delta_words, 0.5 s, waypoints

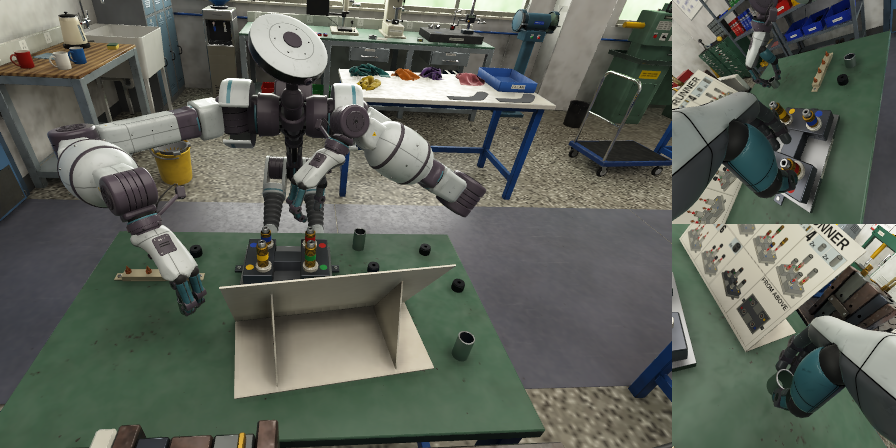R -290 630 573, 0 100 -1, 69 0 -72, 26, tips 22 36 152, 33 82 154, 9 82 154. L -38 562 841, -1 100 -1, 65 1 76, 43, tips 21 -27 153, 34 -90 154, 9 -90 154. Base. Camera 717, 4 58 81, 100 -6 0

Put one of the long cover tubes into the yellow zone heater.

R right 65 up 65 away 152 tipaway 1 close 15t500514496i499493498m500492497 L right 144 down 42 away 37 tipaway 1 cw 5 tipright 1 open 1t500500500i500500500m500500500 B500500500
